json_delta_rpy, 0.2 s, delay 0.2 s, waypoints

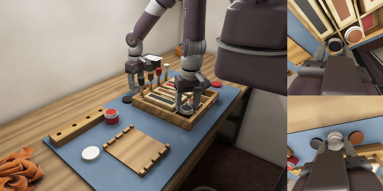R 555 -26 859, 1 0 -100, 0 -100 0, 53. L 253 27 884, 0 0 -100, -66 -75 0, 58. Base. Camera -7 579 1276, 56 -66 -50, -77 -64 -2

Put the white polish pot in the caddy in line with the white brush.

{"right": {"position": {"x": 0.3, "y": 0.4, "z": 16.9}, "rotation": {"roll": 0.1, "pitch": 0.2, "yaw": 0.3}, "grip": 0.46}, "left": {"position": {"x": 4.0, "y": 2.6, "z": 28.3}, "rotation": {"roll": 0.3, "pitch": 0.0, "yaw": 0.1}}, "base": {"forward": -0.1, "left": 0.1, "turn_left": 0.0}}
